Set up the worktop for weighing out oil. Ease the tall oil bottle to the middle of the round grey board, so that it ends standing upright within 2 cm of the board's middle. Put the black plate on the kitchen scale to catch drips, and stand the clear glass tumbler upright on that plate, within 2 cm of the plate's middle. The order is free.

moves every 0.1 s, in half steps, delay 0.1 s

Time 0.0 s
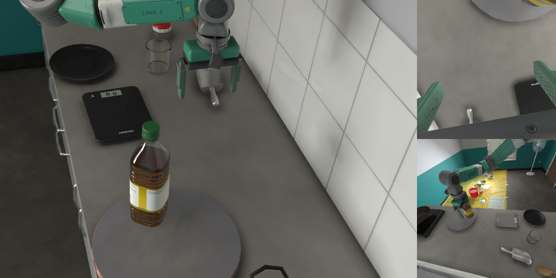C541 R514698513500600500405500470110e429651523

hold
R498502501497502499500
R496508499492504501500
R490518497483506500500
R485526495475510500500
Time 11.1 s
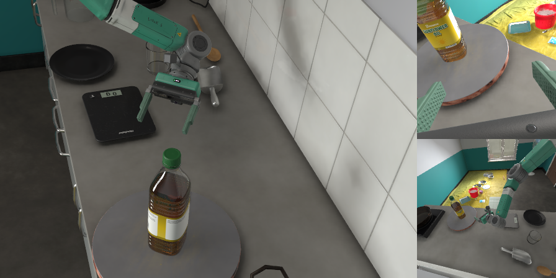C541 R487733522470545416406504535099e429663576

R435532550521522476500e423524517
R434532553523522475492e420522520
R435530555523524475500e420520526
R433528556523524475493e420518532
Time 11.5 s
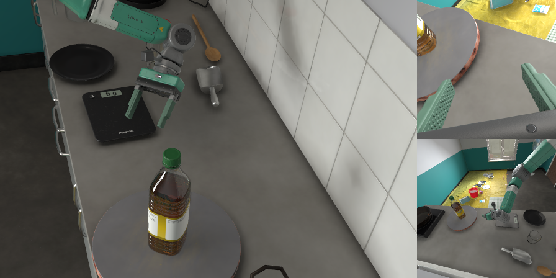C541 R474739533468562428414513549083e414668580

R435528555525526474500e423516534
R436526552526526476493e425514535
R438526554526526478500e430510535
R439524555527526480494e434506536
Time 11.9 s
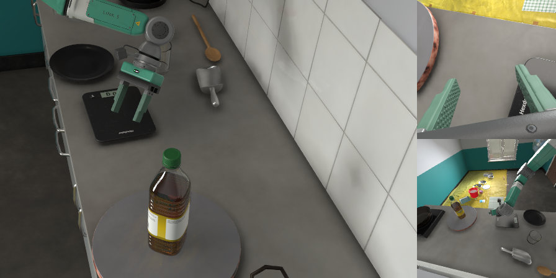C541 R462744544469578446427517566069e399671587

R440520553525526481500e436502535
R442518552528528482495e438500535
R442518552528528484500e440498534
R443516550528528484495
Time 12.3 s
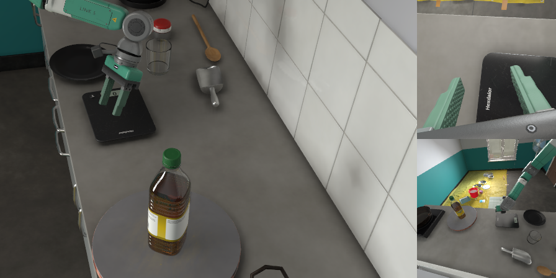C541 R450748554472590466442512581058e386671594

R446514551529528486500
R448510550530528487496
R450508550530526489500
R449506548532526489500
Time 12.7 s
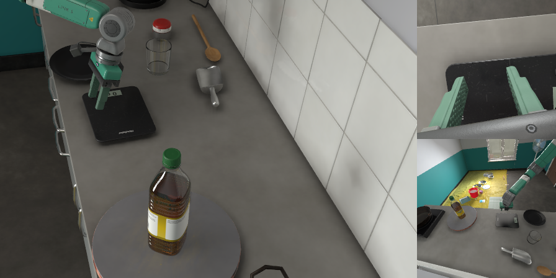C541 R440750564476597489459500591049e376670601

R451504547533528491500
R455502546533528491495
R456500543532526493500
R455496541532526495500
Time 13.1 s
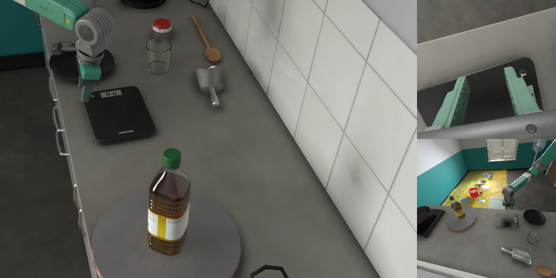C541 R431751573483597514476482595044e370669608

R460494542535526496500
R462494541535526496497
R462494541535526496500
R459492540535526496500
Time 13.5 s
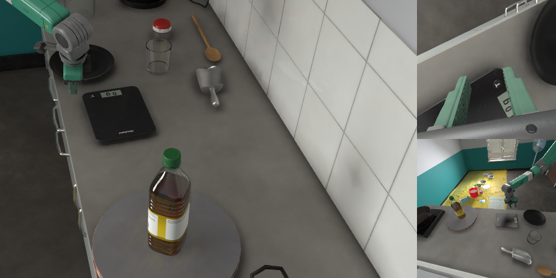C541 R423749581490592539492461592041e367668613

R461492539535524496500
R463492539533524497496
R463492541532526495500
R463494541534526494500
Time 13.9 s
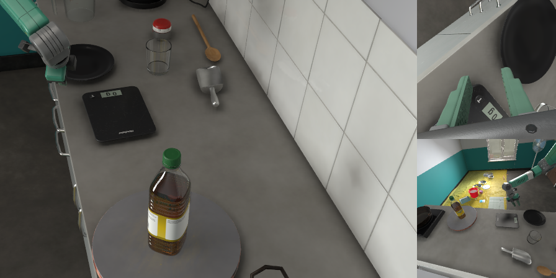C541 R415748589502581559505441581037e365668618

R470504540534526494500
R478516540532526495500
R487536543530528494500
R498550541527526493497
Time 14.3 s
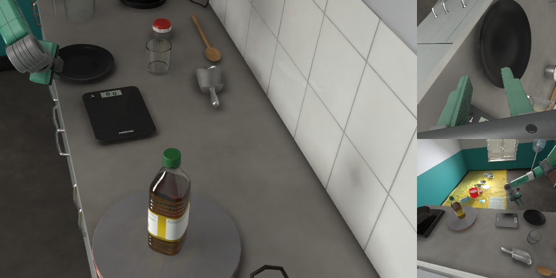C541 R410751597517566573516425564037e367670621

R506550534521522493497
R506540523513514495500
R504522511506508498500
R503510503
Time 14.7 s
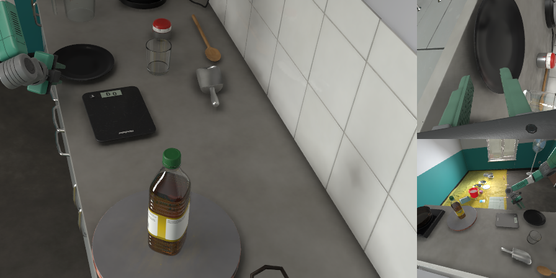C541 R412759602528556578519417553034e372673621

hold
hold
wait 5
R499500498
hold
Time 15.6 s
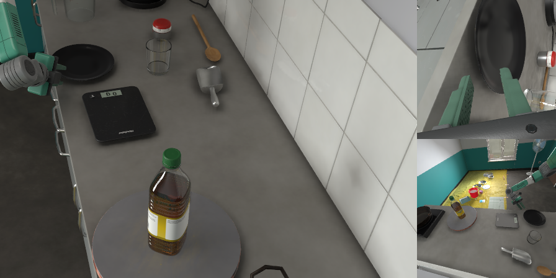C541 R412759602528557578520418553034e372673621

hold
hold
R503508509
R505516520
R509522531
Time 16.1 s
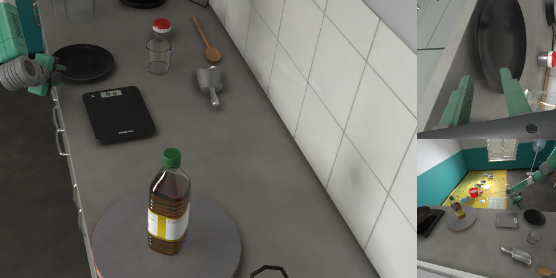C541 R412760604528557578520418553034e372673622

R511522536
R513518538
R512512534
R510508528
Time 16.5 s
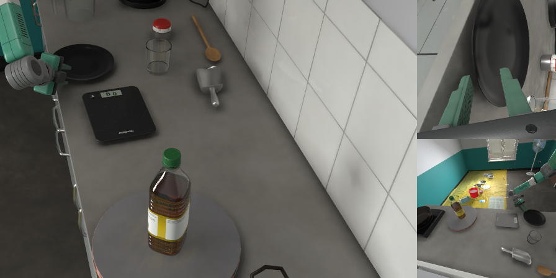C541 R414764611528557578519418553034e373674626

R508506523
R505506515
R504506511
hold
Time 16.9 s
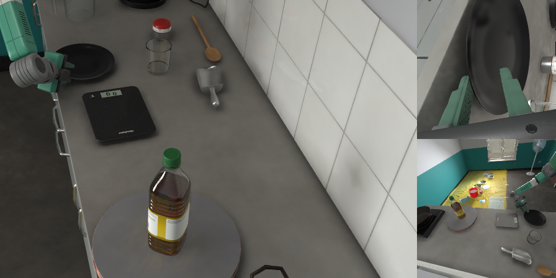C541 R415765614528557577520418553034e373674627

hold
hold
R500500500500500500466
hold
hold
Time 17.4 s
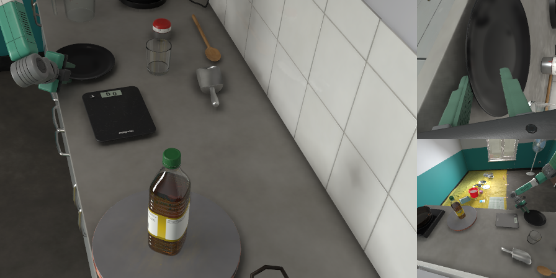C541 R416765614528557577520418553019e373674628

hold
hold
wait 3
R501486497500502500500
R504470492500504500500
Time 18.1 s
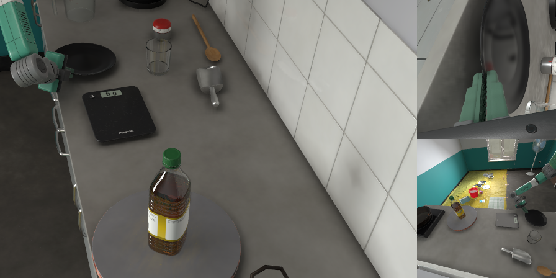C541 R416765614528557578520418553004e372674628

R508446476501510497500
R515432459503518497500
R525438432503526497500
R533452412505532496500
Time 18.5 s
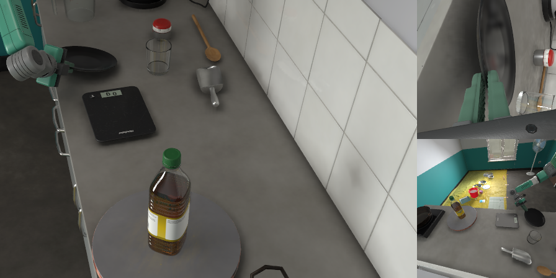C541 R418755609535556575523417551007e370672630

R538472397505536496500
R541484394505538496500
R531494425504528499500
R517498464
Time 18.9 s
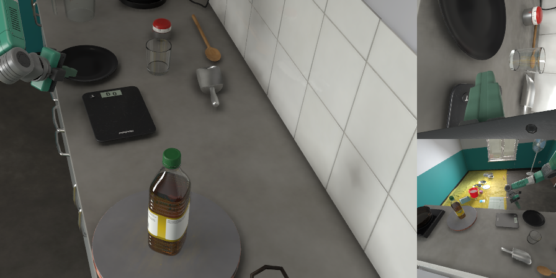C541 R425749589553553566532415542000e377676623

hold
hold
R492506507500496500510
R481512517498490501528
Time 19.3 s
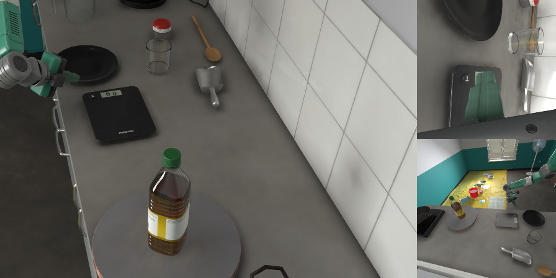C541 R426749587555553565534415541000e377676623

R465520534497480503500
R453526546497474503507
R442530552497470503500
R441530550499474503500
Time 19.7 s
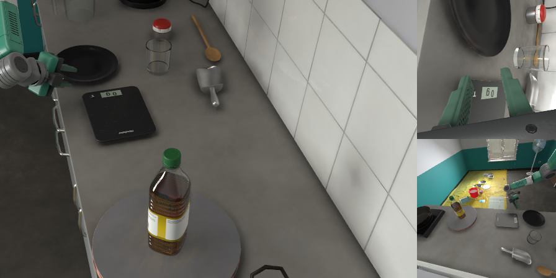C541 R419753594545555571529416546035e374674623

R455526539498482501500
R469520528
R484512514
hold
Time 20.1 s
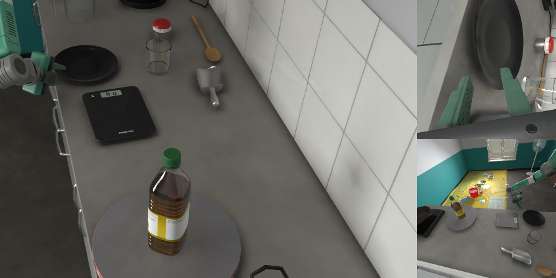C541 R411758601537556574524417550035e371673624

hold
hold
R506508511
R512516521
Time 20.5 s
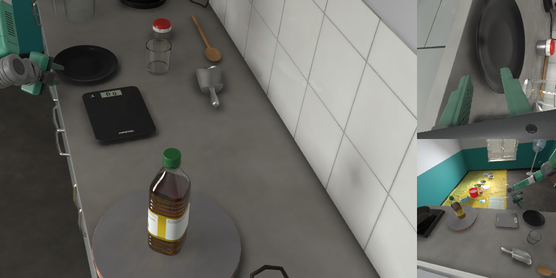C541 R410759602537556574524417550035e371673625

R518522532
R519522536
R519518536
R519514536
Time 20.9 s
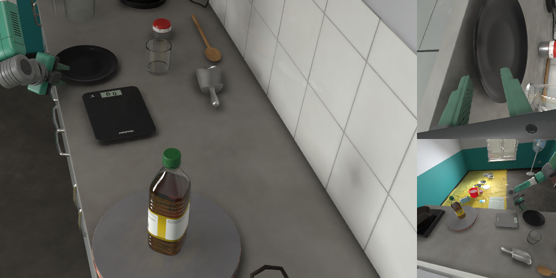C541 R414763609537556574524417550035e373674628

R514508529
R511508524
R507506514
R506506511
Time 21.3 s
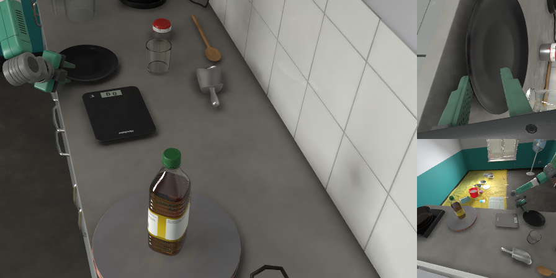C541 R416765613537556574525417550035e373674631

hold
R501502504
hold
R500500500500500500465
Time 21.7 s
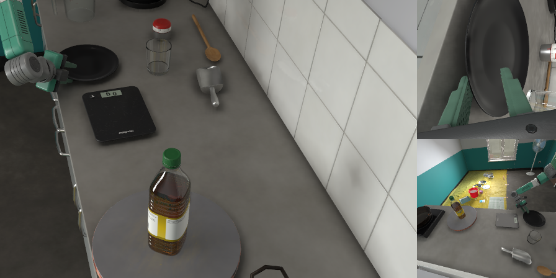C541 R417765614537556574524417550035e373674631

hold
R500500500
hold
hold
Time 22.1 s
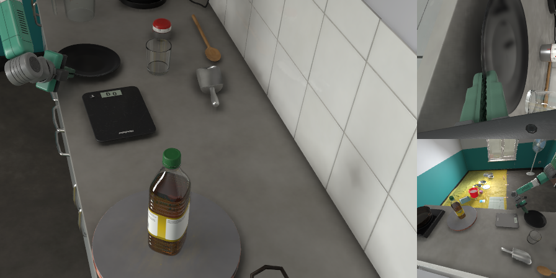C541 R417765614537556574524417550003e373674631

hold
hold
hold
R501500502
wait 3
R501482497
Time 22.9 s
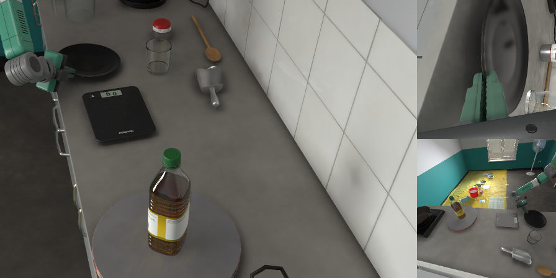C541 R417765614537556574524417550003e373674631

R503464490500504500500
R507440466502512499500
R513426440505520496500
R517434409505526496500
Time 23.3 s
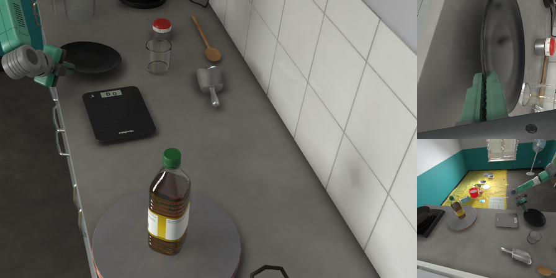C541 R418755608542556571528417548003e370673633

R521456391505532496500
R530476381505534496500
R542486379505536496500
R557490385505538496500
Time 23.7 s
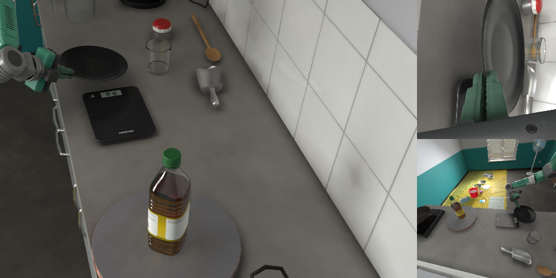C541 R423749586558553561536415539003e376676625

R568494391504538494500
R570504399504536494500
R567514408504532494500e534500435
R549522428503522497500
